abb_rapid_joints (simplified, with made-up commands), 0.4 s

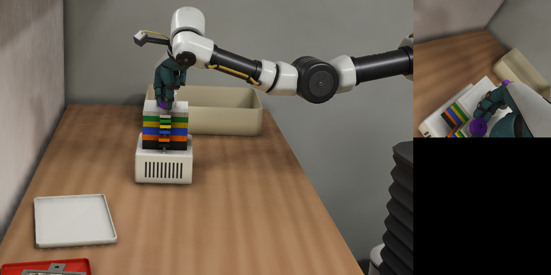R joints 77 -2 37 -39 -103 75, 668 -311 206, 0 0 -100, 11 -99 0, 22, tips 13 28 124, 24 64 125, 7 66 125, -9 40 59, -21 40 54. Torso joints 297. Base. Camera 948 1263 623, -23 -93 -30, -97 22 5
MoveAbsJ [76.8,-2.2,36.9,-38.7,-102.9,74.7], v10, fine, tool0;
g_MoveTo 22.1;
Set_thumb [13.0,28.1,123.8];
Set_index [24.4,63.9,125.2];
Set_middle [7.2,66.5,125.2];
Set_ring [-9.4,40.2,59.1];
Set_little [-21.4,39.9,53.6];
Set_torso [297.2];
Set_base [0.0,0.0,0.0];

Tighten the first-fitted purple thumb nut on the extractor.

MoveAbsJ [77.9,-2.3,34.5,-38.7,-103.0,76.8], v30, fine, tool0;
g_MoveTo 33.7;
Set_thumb [14.6,23.2,123.8];
Set_index [23.4,71.6,125.2];
Set_middle [6.1,71.3,124.9];
Set_ring [-9.4,40.2,63.3];
Set_little [-21.4,39.9,56.2];
Set_base [-0.2,0.0,0.0];
